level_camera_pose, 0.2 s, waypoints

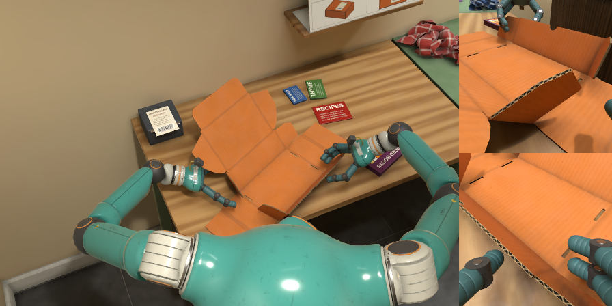R 280 1312 1029, -79 61 -4, -6 -2 100, 59, tips 0 -38 145, 12 38 146, -12 38 146. L -21 1311 976, 96 28 2, 1 1 -100, 126, tips 0 75 145, 12 -87 138, -12 -83 140. Base. Camera 1364, -2 77 64, 100 2 0
R570828507421561496494498600059t500500500i500500500m500500500 L495828494596528502501501400126t500500500i500500500m500500500 B500500500

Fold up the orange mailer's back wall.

R571828509421561496494499600060t500499500i500499500 Lt500495502i500504502m500504502
